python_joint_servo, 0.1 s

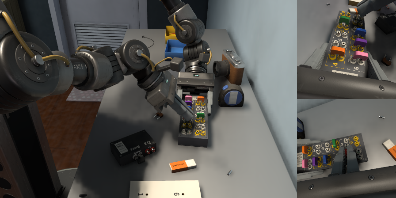R joints 29 11 -92 81 33 -64 -123, 487 -19 73, 68 6 -73, 8 -100 0, 5. L joints 40 14 -94 33 -14 46 -151, 497 72 21, 8 -89 -46, -100 -9 0, 75. Torso joints 945. Camera 538 -611 522, -21 80 -56, 97 24 -3
right.servo_j([0.511, 0.190, -1.599, 1.419, 0.578, -1.111, -2.146])
right.gripper.move(0.005)
left.servo_j([0.702, 0.248, -1.638, 0.574, -0.252, 0.811, -2.641])
left.gripper.move(0.075)
torso.move(0.945)

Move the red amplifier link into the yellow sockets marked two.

right.servo_j([0.508, 0.187, -1.591, 1.410, 0.567, -1.105, -2.142])
right.gripper.move(0.000)
left.servo_j([0.697, 0.234, -1.643, 0.542, -0.246, 0.823, -2.641])
left.gripper.move(0.065)
